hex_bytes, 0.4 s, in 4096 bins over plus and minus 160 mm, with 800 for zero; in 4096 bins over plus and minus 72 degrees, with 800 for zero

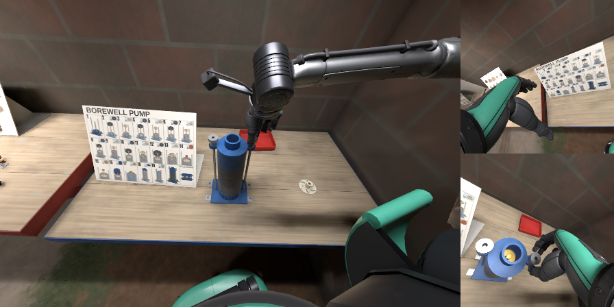R 72 274 326, -3 100 -2, 29 2 96, 30, tips 15 24 125, 23 69 125, 6 69 125, -10 40 66, -21 39 59. L -361 98 185, 0 100 0, 34 0 -94, 96, tips 15 12 123, 21 -106 124, 4 -106 125, -13 -107 122, -28 -104 102. Base. Head -20 40. Camera 1308, 3 72 69, 100 -4 0

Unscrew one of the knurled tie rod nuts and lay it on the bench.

7F08128197E87FACD9AFE800800800800800800800800800800800800800800800800800800800800800000800800800800800800800800800800800800800800800800800800800800
